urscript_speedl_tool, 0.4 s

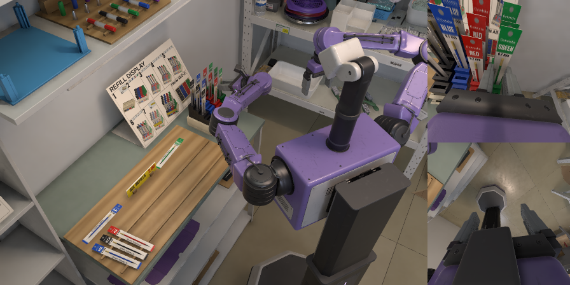R 373 968 1179, 0 100 0, 90 0 43, 94. L 23 1114 1377, -75 43 50, 55 -1 84, 24. Base. Camera 1265, -1 73 68, 100 1 0

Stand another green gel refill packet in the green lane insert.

speedl(in_tool([0.000, 0.000, 0.000, 0.00, 0.00, 0.00]), a=5) # right
rq_move(0) # right
speedl(in_tool([-0.029, -0.001, 0.012, 0.00, 0.00, 0.00]), a=5) # left
rq_move(148) # left
set_base([0.000, 0.000, 0.000])
